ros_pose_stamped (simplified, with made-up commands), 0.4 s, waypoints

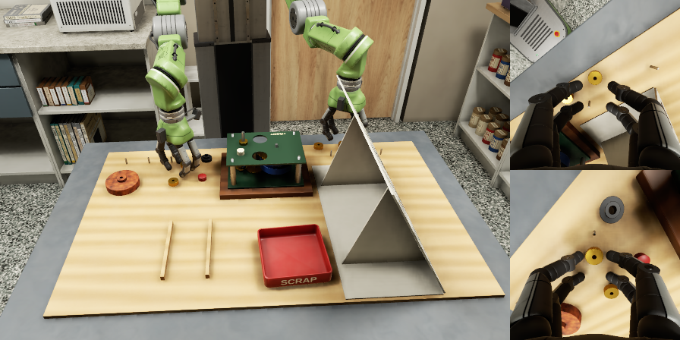R 497 -201 25, 0 0 -100, 71 70 0, 33, tips 18 -24 147, 18 24 147, -18 25 146, -18 -25 147. L 475 248 60, 0 0 -100, 64 76 0, 36, tips 18 26 147, 18 -26 147, -18 -26 147, -18 26 147. Base. Camera 1405 -113 698, -78 10 -61, 14 99 -2
right_pose: {position: {x: 0.4973, y: -0.2007, z: 0.0252}, orientation: {x: 0.386, y: 0.923, z: -0.001, w: 0.001}}
right_gripper: {position: 0.0326}
right_thumb: {thumb_x: 0.0183, thumb_y: -0.0241, thumb_z: 0.1469}
right_index: {index_x: 0.0184, index_y: 0.0244, index_z: 0.1469}
right_middle: {middle_x: -0.0184, middle_y: 0.0247, middle_z: 0.1461}
right_ring: {ring_x: -0.0184, ring_y: -0.0247, ring_z: 0.1467}
left_pose: {position: {x: 0.4748, y: 0.2477, z: 0.0599}, orientation: {x: -0.343, y: -0.939, z: -0.001, w: 0.002}}
left_gripper: {position: 0.0360}
left_thumb: {thumb_x: 0.0185, thumb_y: 0.0258, thumb_z: 0.1470}
left_index: {index_x: 0.0184, index_y: -0.0262, index_z: 0.1469}
left_middle: {middle_x: -0.0184, middle_y: -0.0258, middle_z: 0.1466}
left_ring: {ring_x: -0.0184, ring_y: 0.0262, ring_z: 0.1469}
base: {forward: 0.0000, left: 0.0000, turn_left: 0.000}

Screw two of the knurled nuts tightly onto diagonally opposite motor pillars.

right_pose: {position: {x: 0.4962, y: -0.2007, z: 0.0258}, orientation: {x: 0.385, y: 0.923, z: 0.000, w: -0.003}}
right_gripper: {position: 0.0217}
right_thumb: {thumb_x: 0.0183, thumb_y: -0.0181, thumb_z: 0.1469}
right_index: {index_x: 0.0184, index_y: 0.0184, index_z: 0.1469}
right_middle: {middle_x: -0.0184, middle_y: 0.0167, middle_z: 0.1471}
right_ring: {ring_x: -0.0184, ring_y: -0.0147, ring_z: 0.1467}
left_pose: {position: {x: 0.4748, y: 0.2477, z: 0.0379}, orientation: {x: -0.345, y: -0.938, z: 0.000, w: 0.002}}
left_gripper: {position: 0.0331}
left_thumb: {thumb_x: 0.0185, thumb_y: 0.0248, thumb_z: 0.1470}
left_index: {index_x: 0.0184, index_y: -0.0242, index_z: 0.1469}
left_middle: {middle_x: -0.0184, middle_y: -0.0248, middle_z: 0.1466}
left_ring: {ring_x: -0.0184, ring_y: 0.0242, ring_z: 0.1469}
base: {forward: -0.0003, left: 0.0003, turn_left: 0.000}
